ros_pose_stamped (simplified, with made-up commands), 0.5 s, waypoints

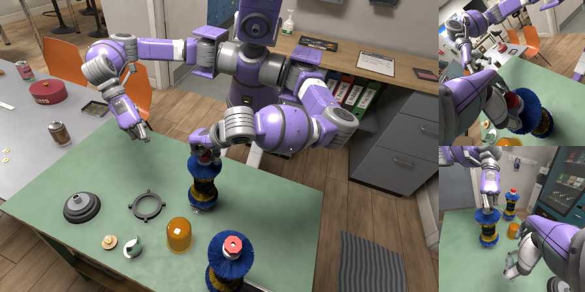R 500 -195 258, -28 27 -92, 71 71 0, 30, tips 16 16 107, 16 78 108, 6 44 75, -10 40 66. L 500 4 245, 0 -1 -100, 26 97 -1, 20, tips 18 -22 107, 17 -70 108, 6 -44 63, -10 -42 56. Base. Camera 948 197 776, -68 -23 -70, -39 92 8
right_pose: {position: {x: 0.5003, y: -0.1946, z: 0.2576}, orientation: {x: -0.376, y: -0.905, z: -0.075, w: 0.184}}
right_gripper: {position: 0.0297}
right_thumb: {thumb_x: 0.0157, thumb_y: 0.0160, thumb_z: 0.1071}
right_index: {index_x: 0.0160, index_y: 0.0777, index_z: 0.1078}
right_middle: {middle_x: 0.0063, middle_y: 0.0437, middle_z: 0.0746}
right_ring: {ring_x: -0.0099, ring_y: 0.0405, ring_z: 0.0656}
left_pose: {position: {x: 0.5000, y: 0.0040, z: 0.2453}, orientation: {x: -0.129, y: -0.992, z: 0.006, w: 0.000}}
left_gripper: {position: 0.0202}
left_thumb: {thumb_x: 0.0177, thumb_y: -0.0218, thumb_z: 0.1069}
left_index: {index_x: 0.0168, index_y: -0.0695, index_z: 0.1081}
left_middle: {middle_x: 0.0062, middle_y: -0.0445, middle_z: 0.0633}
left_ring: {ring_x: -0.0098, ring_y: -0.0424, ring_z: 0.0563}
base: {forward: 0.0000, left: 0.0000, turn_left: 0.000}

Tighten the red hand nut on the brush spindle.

right_pose: {position: {x: 0.5002, y: -0.1948, z: 0.2579}, orientation: {x: -0.374, y: -0.906, z: -0.075, w: 0.185}}
right_gripper: {position: 0.0294}
right_thumb: {thumb_x: 0.0156, thumb_y: 0.0165, thumb_z: 0.1064}
right_ring: {ring_x: -0.0099, ring_y: 0.0405, ring_z: 0.0657}
left_pose: {position: {x: 0.4996, y: 0.0042, z: 0.2445}, orientation: {x: 0.090, y: -0.996, z: -0.002, w: 0.001}}
left_gripper: {position: 0.0255}
left_thumb: {thumb_x: 0.0167, thumb_y: -0.0179, thumb_z: 0.1073}
left_index: {index_x: 0.0166, index_y: -0.0729, index_z: 0.1077}
left_middle: {middle_x: 0.0062, middle_y: -0.0445, middle_z: 0.0632}
left_ring: {ring_x: -0.0098, ring_y: -0.0424, ring_z: 0.0562}
base: {forward: 0.0002, left: 0.0005, turn_left: 0.000}
